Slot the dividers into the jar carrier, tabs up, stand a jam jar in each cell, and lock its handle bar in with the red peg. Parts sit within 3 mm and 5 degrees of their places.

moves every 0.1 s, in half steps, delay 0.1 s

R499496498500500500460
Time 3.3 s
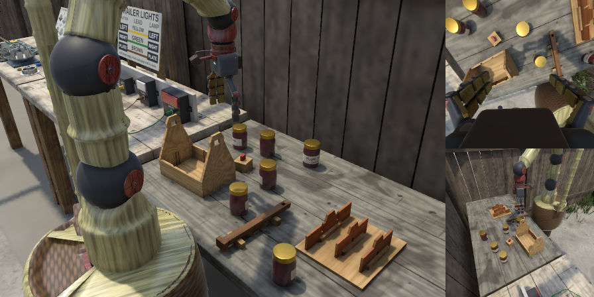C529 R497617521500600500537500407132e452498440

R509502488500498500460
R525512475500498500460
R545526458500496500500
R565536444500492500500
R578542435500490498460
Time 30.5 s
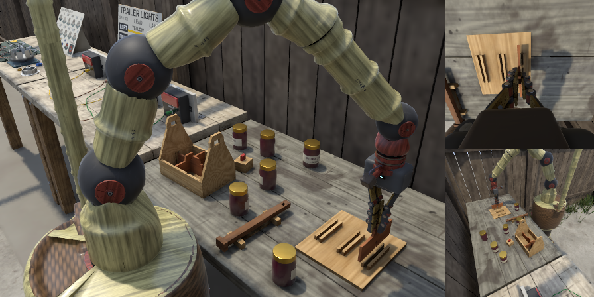C529 R585659446501600500567500426005e506522430

R440468601
R434480607
R436480608
R435480605502498500500
R435476603
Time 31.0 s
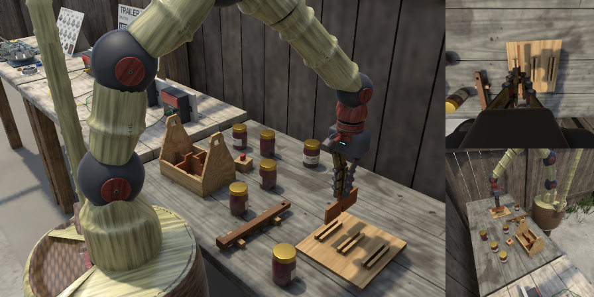C529 R571653472501600499567499426005e497517439

R435478603501498502500
R437478606
R437478606
R437478606
R437478606502498500500
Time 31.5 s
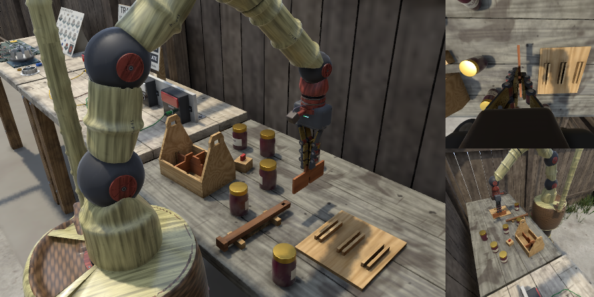C529 R553648500501600499568499427005e487514450

R437478606
R437478606
R437478606
R437478604
R437476604502498500500
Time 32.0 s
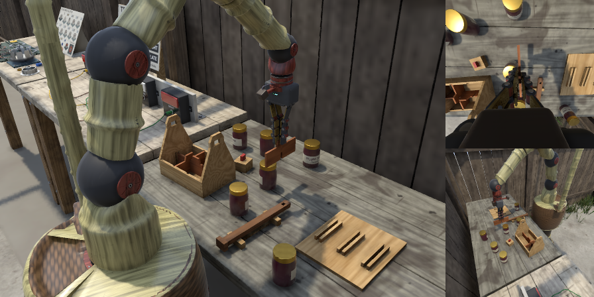C529 R535642532501600499568498427005e478516464

R435478605
R431480603
R420486591
R406494573503498503500
R391508539
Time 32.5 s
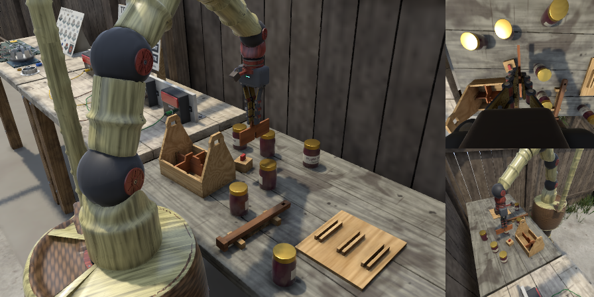C529 R514639557501600499569499428005e470519476

R385518507
R385530474
R393536451
R403540435500498502500
R416538432
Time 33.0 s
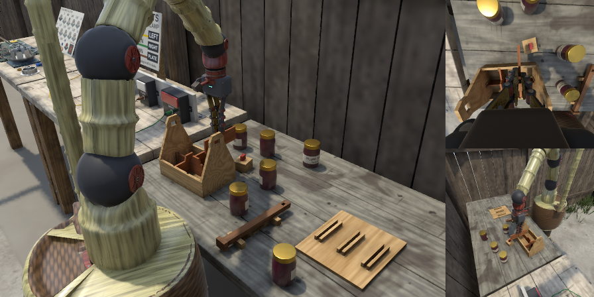C529 R488646553501600500570500428005e460515473

R436530443
R455520458
R477508476
hold
R500496498500500500500
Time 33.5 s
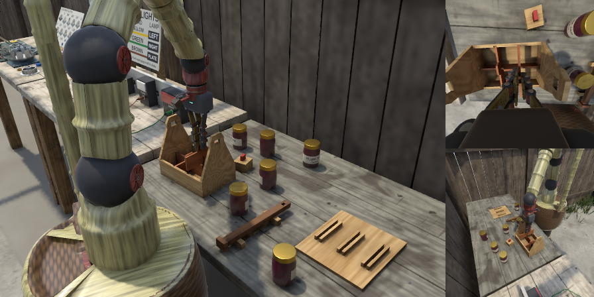C529 R475653542500600500570500429005e454513468

hold
R499498498
R499502498
R499508498
R499516498
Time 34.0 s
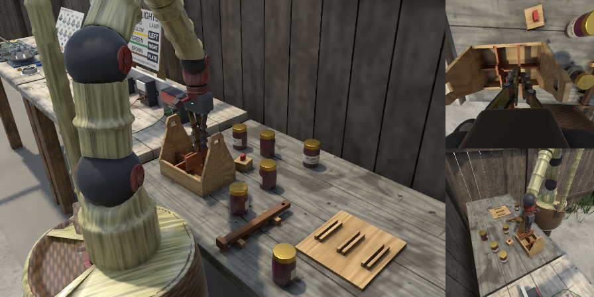C529 R475654542500600500570499429005e454513468

R499522498
R499530496
R499536496502500500500
R499540498
R499538498
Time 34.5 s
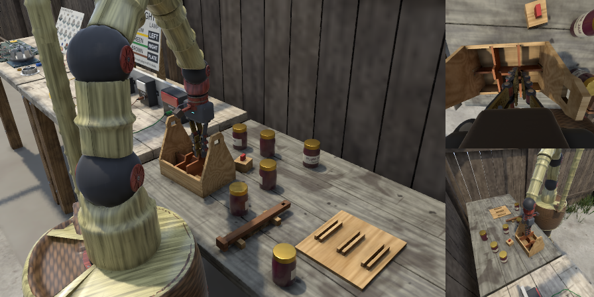C529 R475664542500600500570500429005e456517474

R499530498
R499522498500500498510
R499510498500500498507
hold
hold
